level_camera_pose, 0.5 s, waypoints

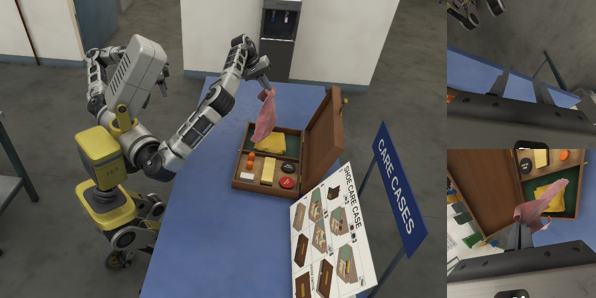R 202 724 1192, 57 81 -13, -79 58 18, 2. L -249 874 1387, 19 98 2, -10 0 100, 50. Base. Camera 1037, 2 66 75, 100 -3 0
R550681548557581487421558518002 L438719597519598502490500600050 B500500500

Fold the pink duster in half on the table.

R550676548562577486425564517000
